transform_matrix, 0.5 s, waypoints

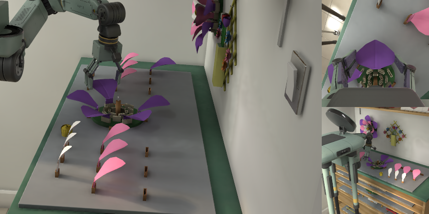R 532 106 93, -8 11 -99, 87 50 -1, 94. Base. Camera 668 -1512 695, 4 92 -39, 100 -1 8
matrix: -0.494 0.866 -0.078 0.532 0.859 0.500 0.111 0.106 0.135 -0.012 -0.991 0.093; gripper: 0.094
base: 0.000 0.000 0.000

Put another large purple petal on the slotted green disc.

matrix: -0.493 0.866 -0.077 0.532 0.859 0.499 0.111 0.106 0.135 -0.012 -0.991 0.083
